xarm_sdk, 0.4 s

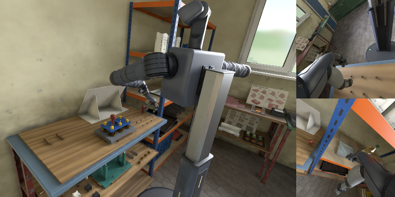R 391 -431 381, 0 0 -100, 100 5 0, 96, tips 15 -12 123, 21 106 124, 4 106 125, -13 107 122, -28 104 102. L 407 -79 134, 0 1 -100, 73 68 1, 47, tips 15 -16 125, 23 -78 125, 6 -79 125, -10 -40 66, -21 -39 59. Base. Camera -451 681 632, 72 -61 -33, -61 -79 12
right.set_servo_cartesian([390.9, -430.8, 380.7, 179.8, -0.1, 92.6])
right.set_gripper_position(850)
right.move_thumb(15.0, -12.1, 123.1)
right.move_index(21.1, 105.7, 124.2)
right.move_middle(4.0, 106.3, 125.3)
right.move_ring(-12.5, 106.7, 121.6)
right.move_little(-28.1, 104.4, 102.2)
left.set_servo_cartesian([407.1, -79.3, 134.1, 179.6, -0.5, 133.1])
left.set_gripper_position(420)
left.move_thumb(15.2, -15.6, 124.5)
left.move_index(23.4, -77.7, 124.9)
left.move_middle(6.5, -78.5, 125.3)
left.move_ring(-9.7, -40.0, 66.2)
left.move_little(-21.4, -39.0, 59.4)
base.move(0.0, 0.0, 0.0)

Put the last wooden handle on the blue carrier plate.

right.set_servo_cartesian([390.8, -430.6, 380.8, 179.8, -0.1, 92.6])
left.set_servo_cartesian([444.7, -102.1, 122.1, 179.9, -0.1, 150.6])
left.set_gripper_position(419)
left.move_thumb(15.1, -15.5, 124.5)
left.move_index(23.4, -77.9, 124.9)
left.move_middle(6.5, -78.6, 125.3)
left.move_ring(-9.7, -40.0, 65.9)
left.move_little(-21.2, -39.1, 59.4)
base.move(0.0, 0.1, 0.0)
